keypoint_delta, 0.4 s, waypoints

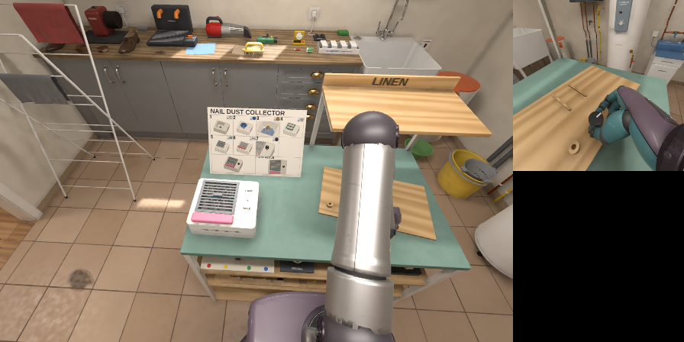R 457 776 458, -6 79 61, 100 0 10, 15, tips 15 25 124, 15 66 125, 7 43 64, -10 41 57, -22 40 52. Base. Camera 848, 0 76 64, 100 0 0

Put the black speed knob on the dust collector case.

R462423513469500484437500494t501514497i502486496m500501499r499502498l500500500 B500500500
